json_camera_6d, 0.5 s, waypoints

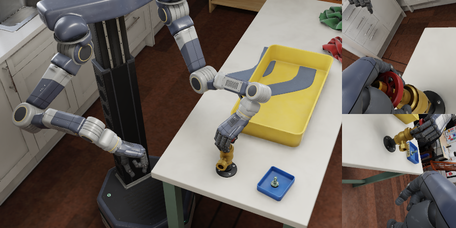R -114 199 1622, 19 90 39, 93 -29 22, 15, tips 15 26 124, 15 68 126, 7 43 74, -10 40 66, -21 39 60. L 210 109 1735, 7 74 67, 90 -34 28, 31, tips 16 -26 123, 23 -72 125, 4 -71 125, -13 -68 122, -28 -70 109. Base. Camera 1405, -7 -74 -67
{"right": {"position": [-0.114, 0.199, 1.622], "rotation": [-0.317, -0.323, 0.892, 0.929, -0.295, 0.224], "gripper": 0.015, "thumb": [0.015, 0.026, 0.124], "index": [0.015, 0.068, 0.126], "middle": [0.007, 0.043, 0.074], "ring": [-0.010, 0.040, 0.066], "little": [-0.021, 0.039, 0.060]}, "left": {"position": [0.210, 0.109, 1.735], "rotation": [-0.440, -0.584, 0.683, 0.895, -0.345, 0.282], "gripper": 0.031, "thumb": [0.016, -0.026, 0.123], "index": [0.023, -0.072, 0.125], "middle": [0.004, -0.071, 0.125], "ring": [-0.013, -0.068, 0.122], "little": [-0.028, -0.070, 0.109]}, "base": [0.000, 0.000, 0.000]}

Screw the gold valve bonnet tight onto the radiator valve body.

{"right": {"position": [-0.114, 0.199, 1.622], "rotation": [-0.317, -0.323, 0.892, 0.929, -0.294, 0.224], "gripper": 0.015, "thumb": [0.015, 0.026, 0.124], "index": [0.015, 0.068, 0.126], "middle": [0.006, 0.043, 0.074], "ring": [-0.010, 0.040, 0.066], "little": [-0.021, 0.039, 0.060]}, "left": {"position": [0.208, 0.109, 1.735], "rotation": [-0.997, 0.020, 0.076, 0.042, -0.676, 0.736], "gripper": 0.048, "thumb": [0.015, -0.016, 0.124], "index": [0.021, -0.079, 0.125], "middle": [0.004, -0.079, 0.125], "ring": [-0.013, -0.079, 0.122], "little": [-0.028, -0.080, 0.109]}, "base": [0.000, 0.000, 0.000]}
